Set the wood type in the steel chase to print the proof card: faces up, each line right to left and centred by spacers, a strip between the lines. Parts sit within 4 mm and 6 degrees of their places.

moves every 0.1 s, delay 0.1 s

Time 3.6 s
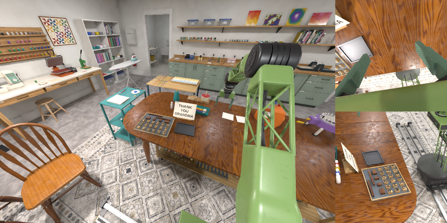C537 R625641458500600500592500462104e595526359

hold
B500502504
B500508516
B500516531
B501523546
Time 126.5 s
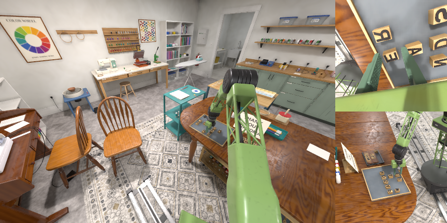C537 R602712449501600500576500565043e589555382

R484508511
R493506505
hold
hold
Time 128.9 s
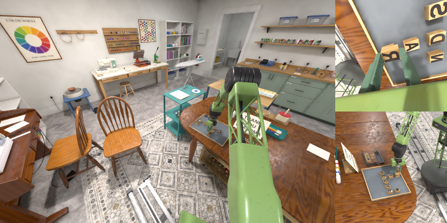C537 R608708445500600500575500566035e590552380

R544498470500499500500
R545499470499499500500
R545500469499499500500
R545500470500499500500
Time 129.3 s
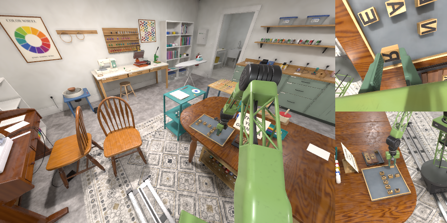C537 R627707432500600500574500567035e604547373

R544500470500499500500
R545500470500498500500
R544500470
R545500470500499499500
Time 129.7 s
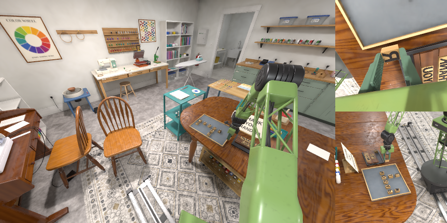C537 R646707419499600500573500569035e618545366

R544499470
R544500469499499500500
R545501469
R544503471500499500500
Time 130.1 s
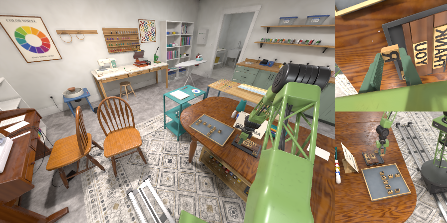C537 R665707406500600500572500570035e632544358

R540505473500498499500
R534507477
R524511484
R515512490500499500500
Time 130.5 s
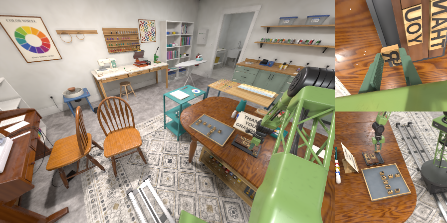C537 R681710395500600500571500571035e645545350

R507508495
R502503498
hold
hold
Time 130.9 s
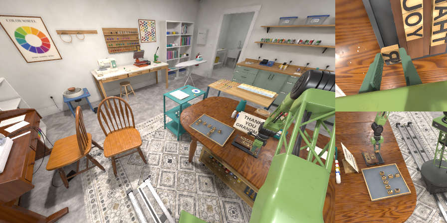C537 R684712393500600500570500571035e649548349

R500506501
R500512501
R501512502
R502506502
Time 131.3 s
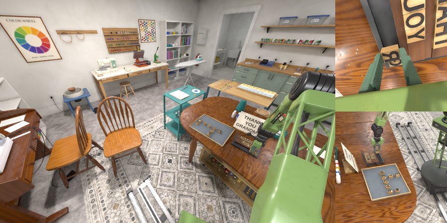C537 R684716393500600500570500571035e649550350

R502506501
R502509500
R501507499
R501503499500500500510
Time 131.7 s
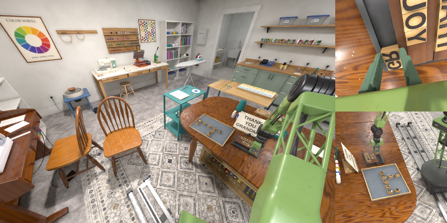C537 R685719394500600500570500571035e650553352

R501501499500500500505
R501501500
hold
R500499500
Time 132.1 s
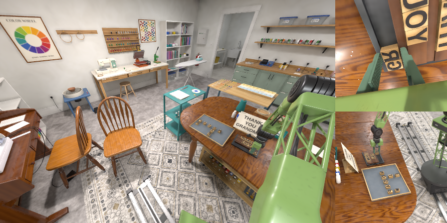C537 R685719394500600500570500571040e651554352

R500493500
R499488501
R495486504
R489487509500500500503
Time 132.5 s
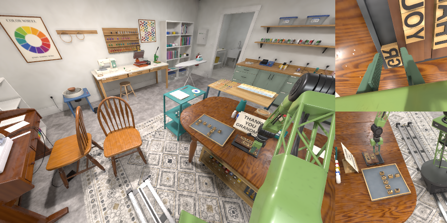C537 R685716394500600500570500571040e650552351

R479489518
R470491526
R464494532
R462496534
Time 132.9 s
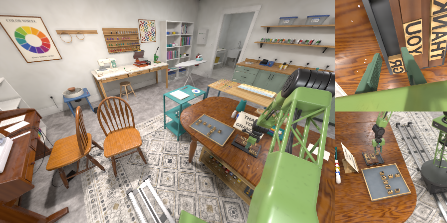C537 R675712403500600500570500571043e643548354

R462498534
R461500534
R461500534
R461500534
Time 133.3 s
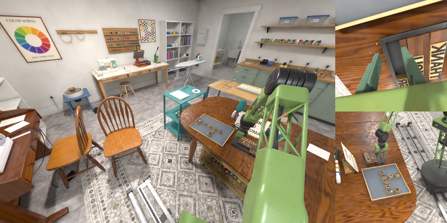C537 R658711417500600500570500571043e630549363

R461500533
R461500534
R462501534
R461501534
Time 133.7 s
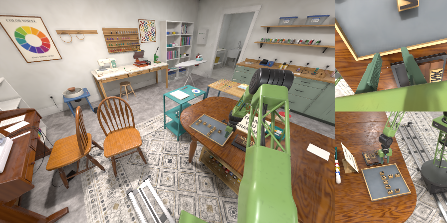C537 R641711432500600500570500571043e617552371

R461501534
R462501534
R466504530
R470506526
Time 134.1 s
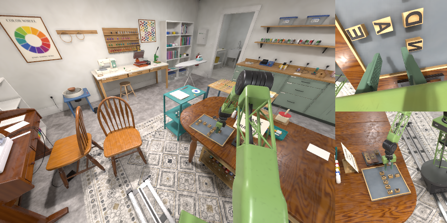C537 R625711446500600500570500571043e605556378

R479507518
R487508511
R494505505
hold
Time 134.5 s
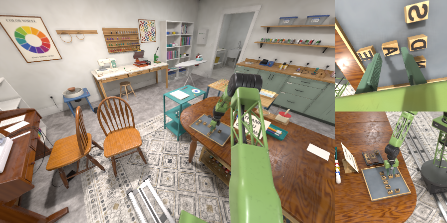C537 R617714453500600500570500571043e598561383

R500500500
hold
R500502500
R500506500
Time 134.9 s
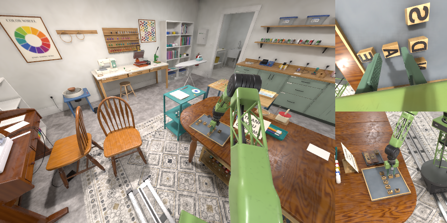C537 R617715453500600500570500571043e598561384

R500511500
R500511500
R500507500
R500503500
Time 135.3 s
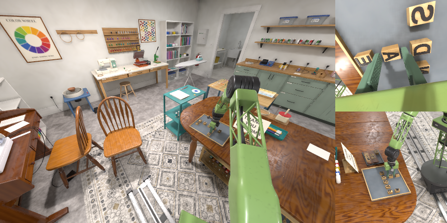C537 R617718453500600500570500571043e598564385

hold
R500500500500500500479
hold
hold
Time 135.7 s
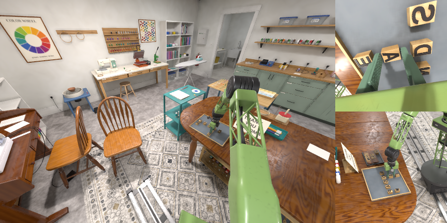C537 R617719453500600500570500571037e598564385

hold
R500499500
R500494500
R501488499
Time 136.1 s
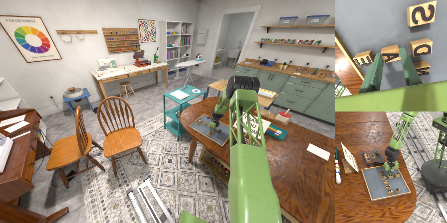C537 R617719453500600500570500571035e598564385

R505482495
R511479490
R522481481
R532485473
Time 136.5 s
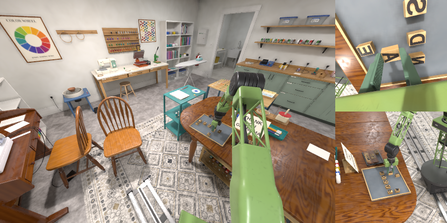C537 R620711450500600500570500572035e599559382

R538490467
R539493465
R540497464
R541499464
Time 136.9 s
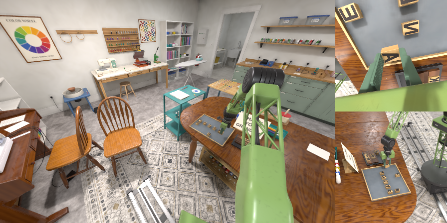C537 R636707436500600500570500572035e610551374

R541500464
R541499464
R540500464
R540501465
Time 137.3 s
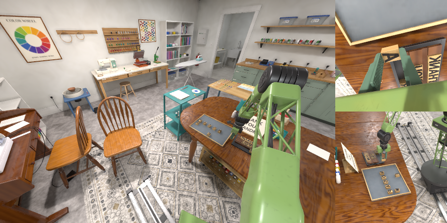C537 R654707421500600500570500571035e623547365

R540502464
R540502465
R536505468
R531508472
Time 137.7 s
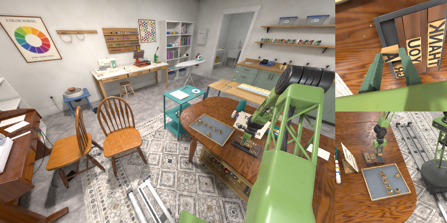C537 R671708406500600500570500571035e636546357

R522511480
R513512488
R506508495
hold
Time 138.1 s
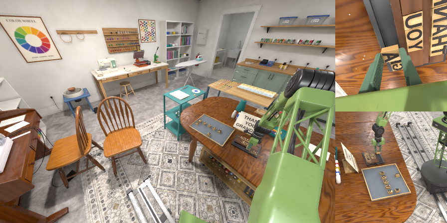C537 R679712398500600500570500571035e644548352

hold
hold
R500507500
R500512501
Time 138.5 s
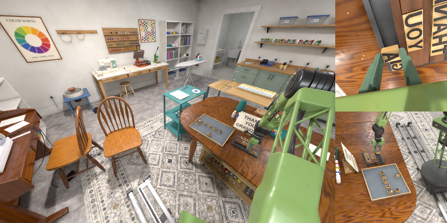C537 R679713398500600500570500571035e645548353

R501511502
R502506502
R502506501
R502509500
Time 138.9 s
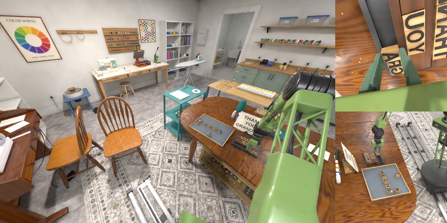C537 R680717399500600500570500571035e646552354

R501507499
R502504499501500500510
R501501499500500500505
hold
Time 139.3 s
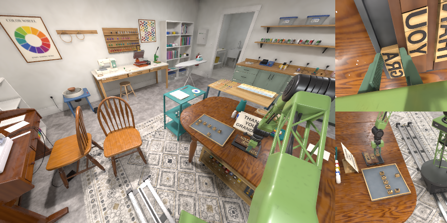C537 R680719398500600500570500571041e647554355

R500500501
R500500501
R500494500
R499487500
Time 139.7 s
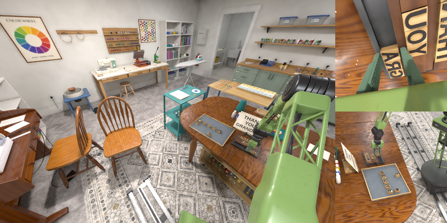C537 R680719398500600500570500571040e647554355

R496485505
R491487512500501500503
R483490523
R476491531
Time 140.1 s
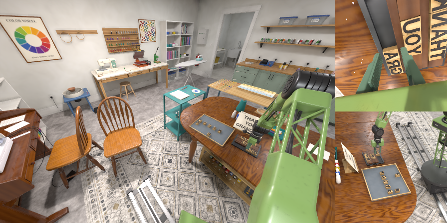C537 R678713402500600500571500571043e644550354

R470494538
R469496541500501500500
R468499541
R468500542
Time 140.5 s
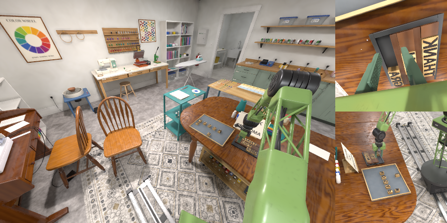C537 R665711418500600500571500570043e634551362

R468501542501501500500
R468501542
R468501541
R468501541
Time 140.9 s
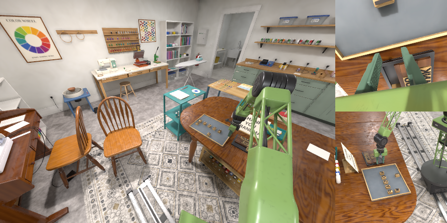C537 R651711436500600500572500570043e623555371

R471504537500501500500
R476505532
R483507523
R490508514
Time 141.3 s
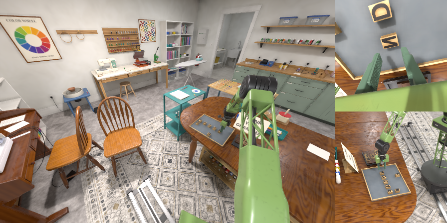C537 R640713451500600500573500569043e613562379

R495506506
hold
hold
hold
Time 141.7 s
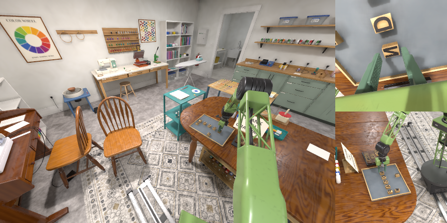C537 R638715454500600500572500569043e611565381

R500506500
R500511500
R500512500
R500507500
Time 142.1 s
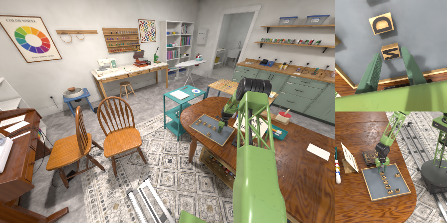C537 R638718453500600500572500569043e611567382

R500503500
hold
R500500500500500500479
hold
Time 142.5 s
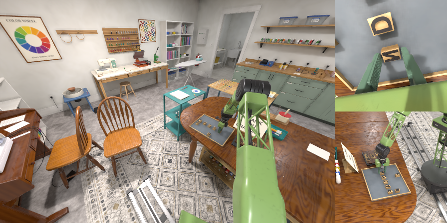C537 R638719453500600500572500569043e612568383

hold
hold
R500499500
R500494500
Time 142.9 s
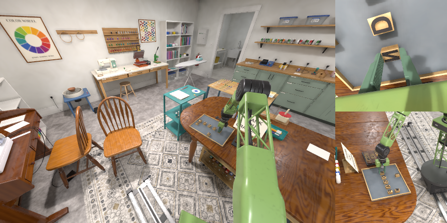C537 R638719453500600500572500569035e612568383

R501488499
R504482495
R509480487
R518481475
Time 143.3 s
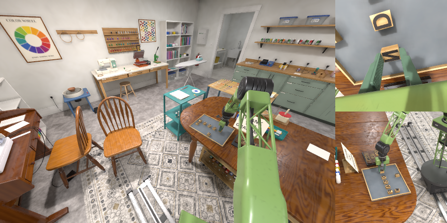C537 R639713452500600500572499569035e612564381

R525484465500499500500
R530490458
R532493455
R533497454
